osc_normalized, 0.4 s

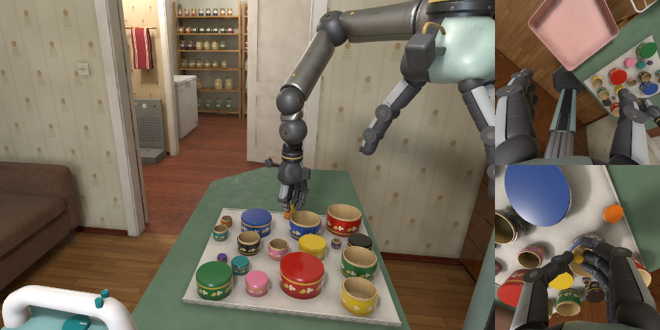R 283 -538 104, -3 -1 -100, -98 -21 3, 14, tips 0 -15 144, 23 13 146, 0 16 147, -23 13 146. L 554 -84 441, 0 0 -100, 0 -100 0, 126, tips 0 76 145, 23 -74 147, 0 -74 147, -23 -74 147. Base. Camera 932 54 564, -59 -73 -36, -78 63 0

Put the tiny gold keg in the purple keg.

[-0.232, 0.636, -0.001, -0.004, 0.029, 0.437, 1.00, 0.000, 0.000, 0.000, 0.000, 0.000, 0.000, 0.000, 0.000, 0.000, 0.000, 0.000, 0.000, 0.000, 0.000, 0.000, 0.000, 0.000, 0.000, -1.00, 0.000, 0.000, 0.000, 0.000, 0.000, 0.000, 0.000, 0.000, 0.000, 0.000, 0.000, 0.000, 0.000, 0.000, 0.000]
